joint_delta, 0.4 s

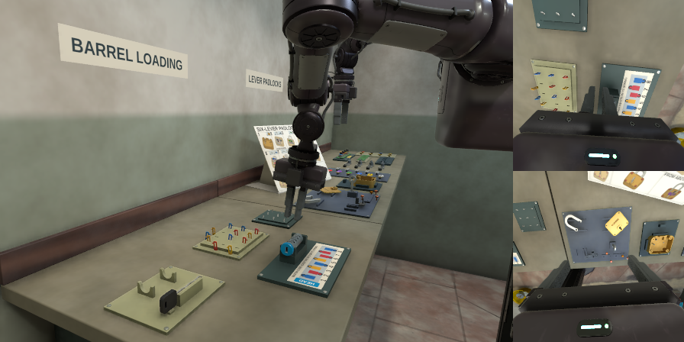R joints -18 132 24 117 -70 35 139, 417 -316 286, 0 0 -100, 0 -100 0, 110. L joints 98 41 -113 117 -69 -10 74, 421 146 83, 13 0 -99, -99 2 -13, 13. Torso joints 786. Base. Camera 185 856 325, 42 -89 -19, -90 -43 3

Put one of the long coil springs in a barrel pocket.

R498497498503503495502500 L459322522314496573506500 T503 B500500500
